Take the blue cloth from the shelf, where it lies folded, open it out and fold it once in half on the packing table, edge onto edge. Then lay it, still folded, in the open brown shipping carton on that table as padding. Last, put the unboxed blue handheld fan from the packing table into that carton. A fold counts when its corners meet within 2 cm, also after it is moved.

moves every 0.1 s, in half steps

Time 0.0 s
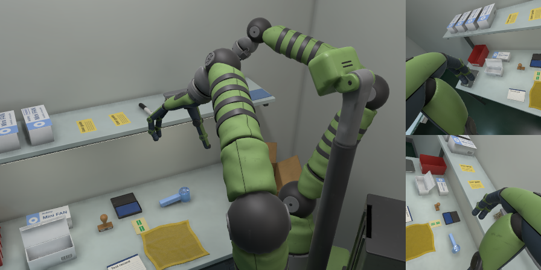C532 R518653567500600500406500533118t515472641i523610644m506610644e618624512 L488641474500600500594500467118t515527641i523390644m506390644e525617374

R501498498 L501500498
Ri499500500m500498500
Ri497500500m499475497
Ri495500500m498441479 L500498497
Ri493500500m500431451
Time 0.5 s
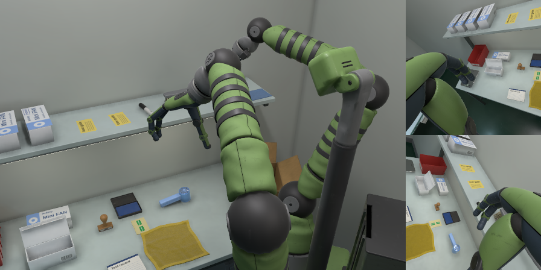C532 R518653567500600500406500533101t515472641i519610644m504566633e618624512 L488641474500600500594500467118t515527641i523390644m506390644e525617374

Rm502452449
Rm502481461
hold
Rm500499492
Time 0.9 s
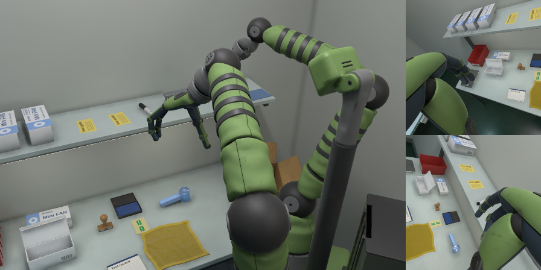C532 R518653567500600500406500533084t515472641i515610644m506534584e618624512 L488641474500600500594500467118t515527641i523390644m506390644e525617374

Rt500501500i500499500m500500496
R508504509500504500500t500506502i500494500m500500498
R524510525500508500500t500511502i500488500
R545518551500514500500t500511504i500488500
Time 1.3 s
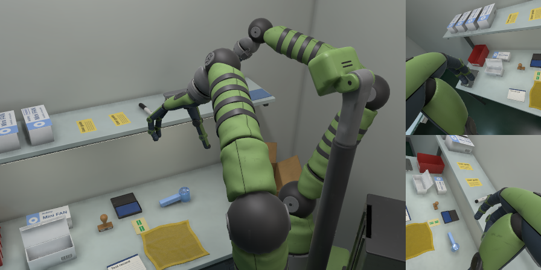C532 R520654570500600500407500536072t515481643i515601644m506534581e619624512 L488641474500600500594500467118t515527641i523390644m506390644e525617374

R565526573500520500500t500512501i500488500
R577534590498526499500t500510500i500488500
R586538599500528497500t500506498i500488500
R587540600500530497500t500505499i500488500
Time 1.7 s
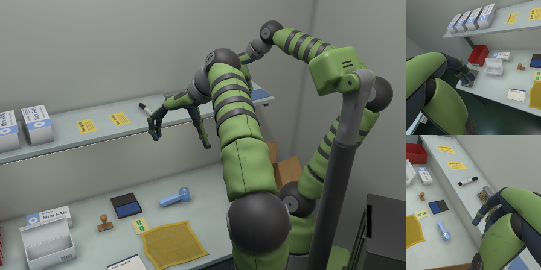C532 R533660586501600499413501549054t515491644i515586644m506534581e620625510 L488641474500600500594500467118t515527641i523390644m506390644e525617374

R589538601501530498500t500506501i500488500
R589538601501530498500t500507499i500488500
R591538603501530498500t500508499i500488500
R589540601501530498500t500506500i500488500
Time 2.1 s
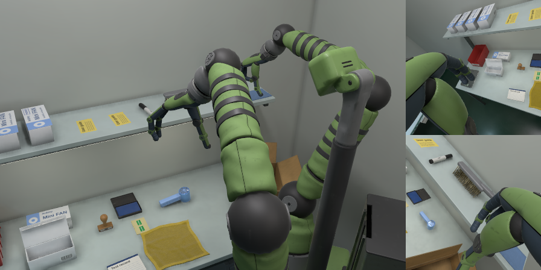C532 R548667603501600498423502564040t515497645i515571644m506534581e619624511 L488641474500600500594500467118t515527641i523390644m506390644e525617374

R588538603500530497500t500510501i500494500
R588538603500530497500t500512502i500495500
R588538603500530497500t499512501i500497500
R589538601501530498500t499512501
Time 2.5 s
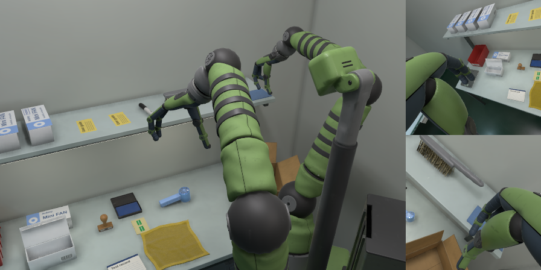C532 R563674622501600497435503576025t516509646i515564644m506535581e615623516 L488641474500600500594500467118t515527641i523390644m506390644e525617374

R589538601501530498500t499501500i500498500
R582540601501528498500t499502501i500495499m500499497
R571542603501526498500t499503500i500499500m500499500
R547546600501520498500t499504500i500501500
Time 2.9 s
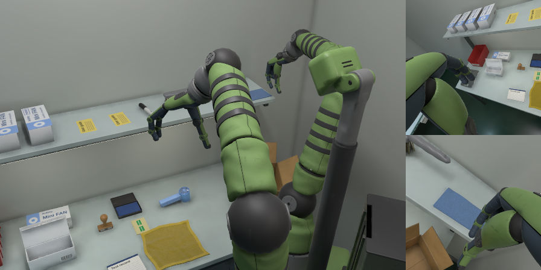C532 R577681639501600497449504586021t516512647i515562644m506535580e607623526 L488641474500600500594500467118t515527641i523390644m506390644e525617374

R522548594501514498500
R500544580501510498500t499504500
R488536563t499505500
R486524542
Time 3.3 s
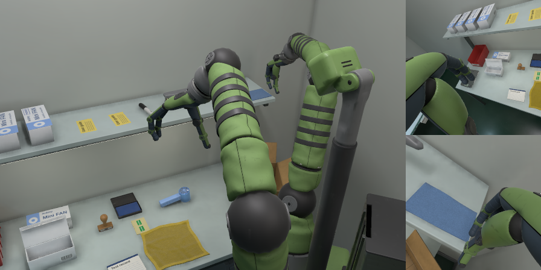C532 R577689653502600496453504588019t516515647i515564644m506535581e594624539 L488641474500600500594500467118t515527641i523390644m506390644e525617374

R492512521503500500500t499502500i500498499
Rt499503500i500496499m501498497
Rt499501500i500499500m501498500
Rt499504501i500498500m500499498
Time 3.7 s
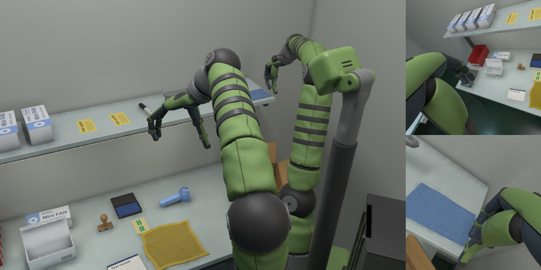C532 R576690655502600497453503588017t516516647i515561643m506535580e591624541 L488641474500600500594500467118t515527641i523390644m506390644e525617374

Rt499502500i500502501m500499501
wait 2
R499496494
R500496493
hold
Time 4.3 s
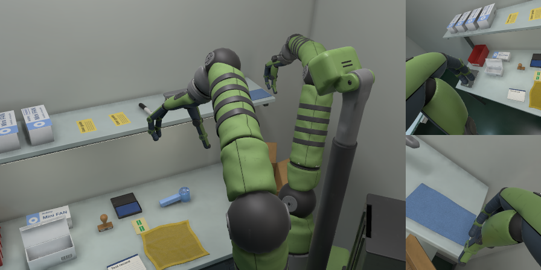C532 R576690655502600497453503588017t516516647i515563644m506535580e591624541 L488641474500600500594500467118t515527641i523390644m506390644e525617374

hold
hold
R495506504t499503500i500499500
R489514512498502499500i500497499
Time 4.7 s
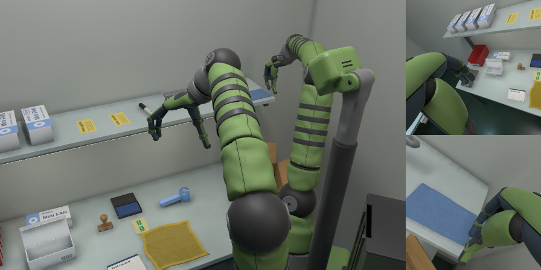C532 R576691655502600497453503588016t516517647i515562644m506535580e591624541 L488641474500600500594500467118t515527641i523390644m506390644e525617374

R485520516t499504500i500496499m500499497
R485520516496502499500t499500500i500499500m500499501
R491514508t499504500i500497499m500498499
Rt499502500i500501501m500498501
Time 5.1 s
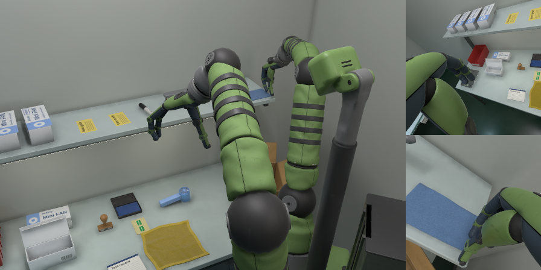C532 R574694658502600495454506589014t516518647i515559643m506535580e586625545 L488641474500600500594500467118t515527641i523390644m506390644e525617374

Rt499504500i500498499m500499500
Rm501499497
R501498498t499502500i500501500m501499501
hold
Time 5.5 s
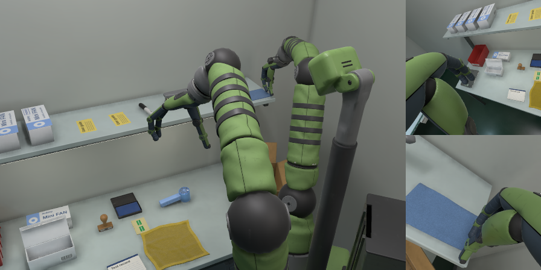C532 R574694658502600495454506589012t517520647i516560643m507535580e586625545 L488641474500600500594500467118t515527641i523390644m506390644e525617374

Rt499500499m500499502
R500498497
R500502497m500499502
R500506497
R500508497m500499501
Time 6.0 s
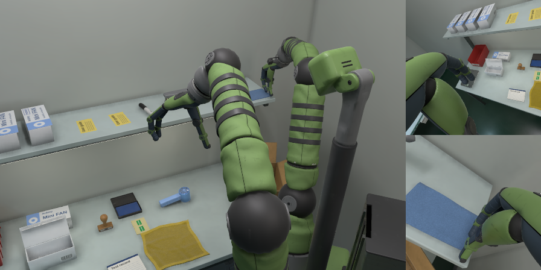C532 R574695658502600495454506589011t517521647i516561644m506534581e585626546 L488641474500600500594500467118t515527641i523390644m506390644e525617374

R501510496
R501510496
R501510496
R501508498
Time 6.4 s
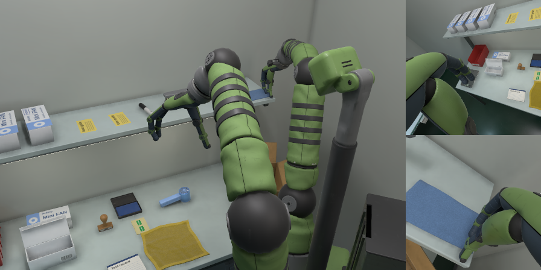C532 R574697658502600495454505589011t517522647i516561643m506534581e585626546 L488641474500600500594500467118t515527641i523390644m506390644e525617374

R500498497
Ri499501501
Rt498498499
hold
Rt498499500i500502501m500499500
hold
Rt499501500i500500501
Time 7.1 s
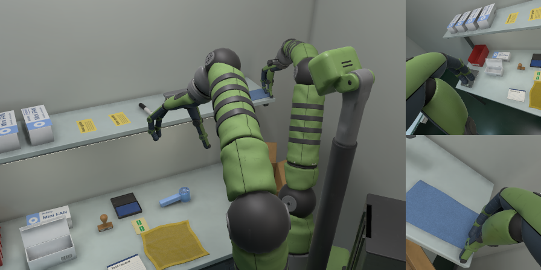C532 R574697658502600495454505589012t516520647i515561644m506534581e585626546 L488641474500600500594500467118t515527641i523390644m506390644e525617374

Rt499505500i500495500
Ri500494500
Rt499505500i500494500
Rt499504500i500494500
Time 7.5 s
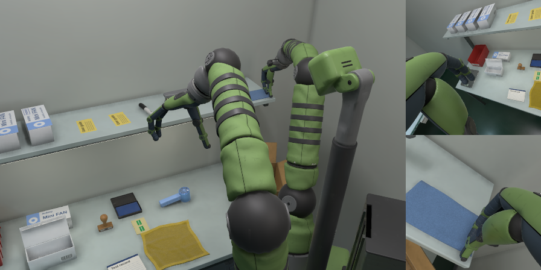C532 R574697658502600495454505589005t516524647i515555644m506534581e585626546 L488641474500600500594500467118t515527641i523390644m506390644e525617374

Rt499504500i500495500
Rt499504500i500494500
R502500497i500495500
Rt499504500i500495500
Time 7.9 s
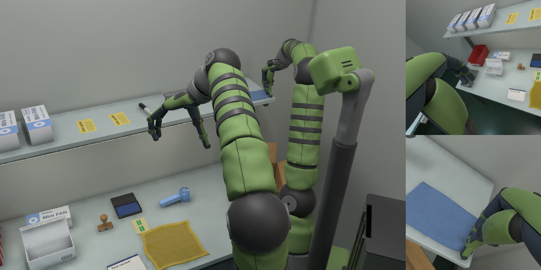C532 R574697658502600495454506589000t516526647i515548644m506534581e585626546 L488641474500600500594500467118t515527641i523390644m506390644e525617374

Ri500494500
R500500497t499499500i500495500
hold
R500502497t499504500i500497498m500499499
Rt499509500i501494497m500500496
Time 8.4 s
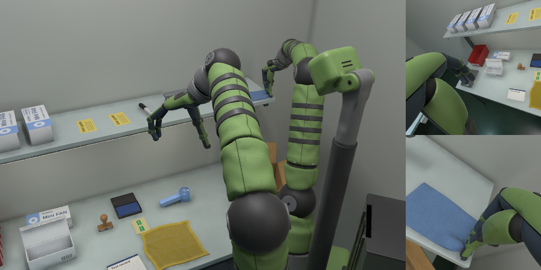C532 R574697658502600495454506589000t516525647i515542643m506534580e585626546 L488641474500600500594500467118t515527641i523390644m506390644e525617374

R501500496t499512500i501492496
Rm501500496
Rm501500496
hold
R500500497
Rm500500496
hold
hold
Rm501500496
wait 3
R502488491
R502478484
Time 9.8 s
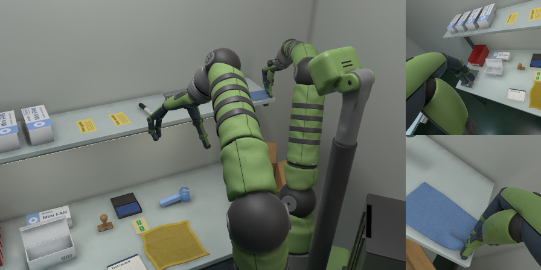C532 R574697658502600495454506589000t516526647i515542643m506535577e585626546 L488641474500600500594500467118t515527641i523390644m506390644e525617374

R502466477
R503460472
R505462474
R502466477
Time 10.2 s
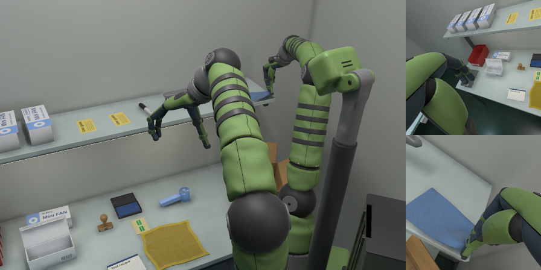C532 R574691654502600495454505589000t516526647i515542643m506535577e591624541 L488641474500600500594500467118t515527641i523390644m506390644e525617374

hold
hold
R501494496
hold
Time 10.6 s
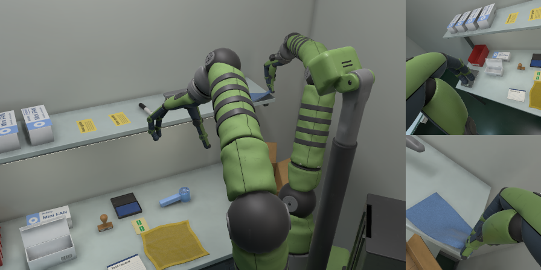C532 R574689653502600495454506589000t516526647i515542643m506535577e593624540 L488641474500600500594500467118t515527641i523390644m506390644e525617374

hold
hold
R490476493500504500500
R480454487498510499500
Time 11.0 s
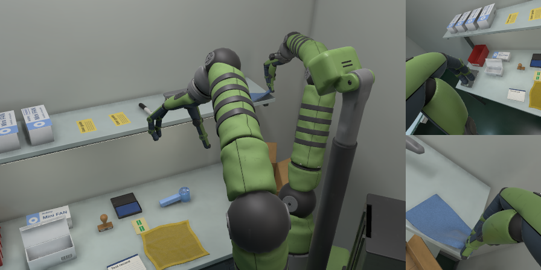C532 R574687652502600495455506589000t516526647i515542643m506535577e593624540 L488641474500600500594500467118t515527641i523390644m506390644e525617374

R462428471497518498500
R447418453495526496500
R434430428495530496500
R429454407494530495500
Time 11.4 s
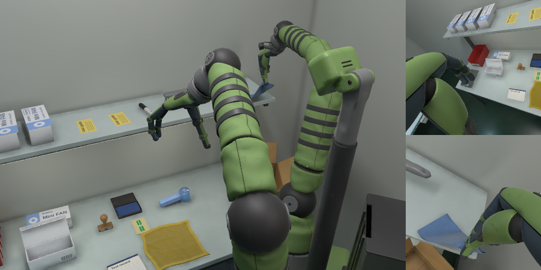C532 R564675644503600492469509595000t516526647i515542643m506535577e597623535 L488641474500600500594500467118t515527641i523390644m506390644e525617374

R430490390492526497500
R434516384492524497500
R436536382494520498500
R436546385494520498500
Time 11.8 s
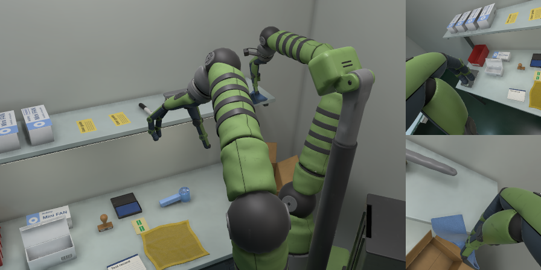C532 R553678624503599487482513598000t516526647i515542643m506535577e605622525 L488641474500600500594500467118t515527641i523390644m506390644e525617374

R434554388494518498500
R430558393494520498500
R424562398494520498500
R421566406496520499500
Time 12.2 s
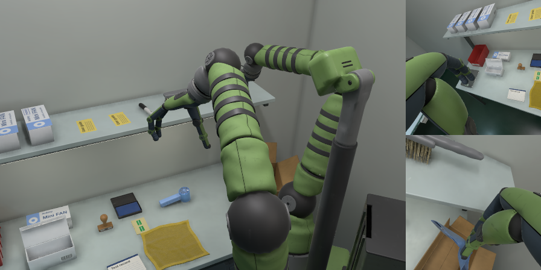C532 R541689606503599484494516599000t516526647i515542643m506535577e607621520 L488641474500600500594500467118t515527641i523390644m506390644e525617374

R416572415496520499500t499510499
R411576421496520499500
R409578427498520499500m500500496
R409580432498520499500t499511500
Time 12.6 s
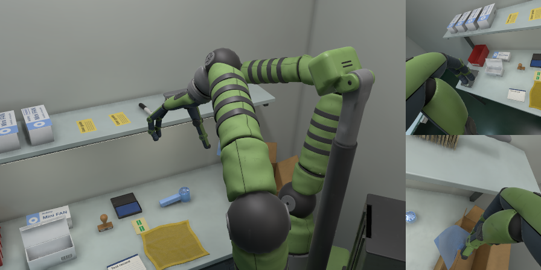C532 R525702593502598482506518598000t516527646i515542643m506536577e601620522 L488641474500600500594500467118t515527641i523390644m506390644e525617374

R411586436498520499500i502491496m500500496
R415592439497520500500
R425604447497518500500
R436612455498516499500m501500496
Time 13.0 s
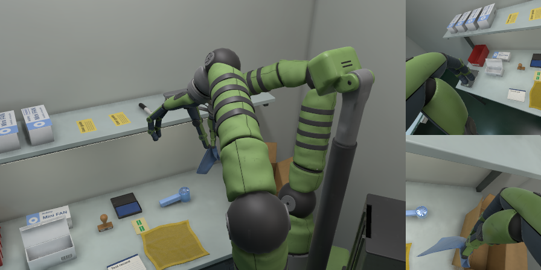C532 R511718583501598481517519597000t516527647i516542644m506536575e590620531 L488641474500600500594500467118t515527641i523390644m506390644e525617374

R453624465498514499500
R466630475500512500500
R479634484499510502500m500500496
R486636489499508502500
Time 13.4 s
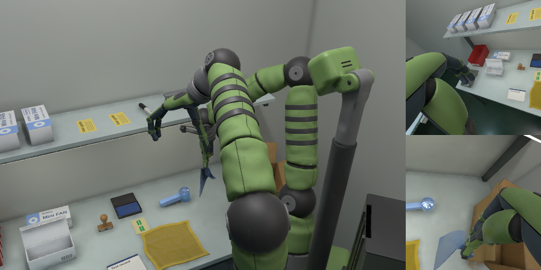C532 R505741579500598480524519595000t516527647i516542644m506536575e576623542 L488641474500600500594500467118t515527641i523390644m506390644e525617374

R490638493497506500500
R492638494498506499500m500500496
R495634494498506499500
R496626495500506500500
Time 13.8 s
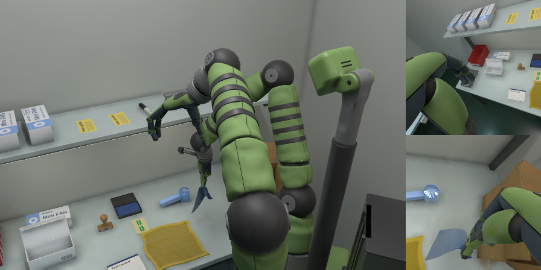C532 R504765579500598479527520594000t516527647i516542644m506536573e561631553 L488641474500600500594500467118t515527641i523390644m506390644e525617374

R498614496m501500496
R500602497
R505590504
R509580512499500502500m500500496
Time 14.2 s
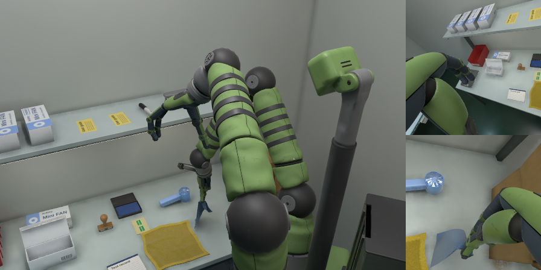C532 R503783579500598479528521594000t516527647i516542644m507536572e549640561 L488641474500600500594500467118t515527641i523390644m506390644e525617374

R518566529496500499500
R528554543493502500500
R532546554493502500500m500500496
R535542556493500500500
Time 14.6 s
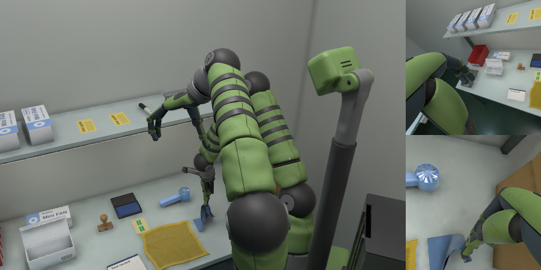C532 R508792586500597475529524593000t516527647i516542644m506537570e546647567 L488641474500600500594500467118t515527641i523390644m506390644e525617374

R533542557493500500500
R533540557493500500500
R532542554493500500500e510538537
R532540551493500500500m501500497e513538537
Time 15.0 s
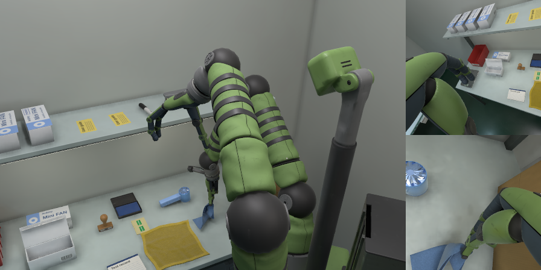C532 R513800596501595470529528591000t516527647i516542644m506537569e547653573 L488641474500600500594500467118t515527641i523390644m506390644e525617374

R530542550493502500500
R527540548493502500500
R527540548493502500500
R528540546493500500500
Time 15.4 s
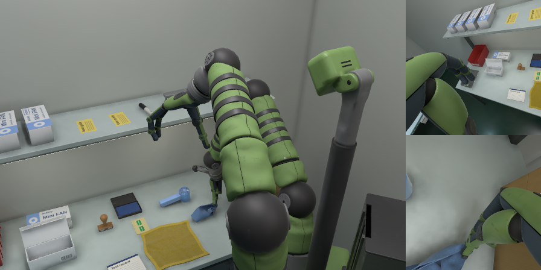C532 R518807604501594465530533590000t516527647i516542644m507537569e548660579 L488641474500600500594500467118t515527641i523390644m506390644e525617374

R526538542
R523532537496500499500
R515520524
hold
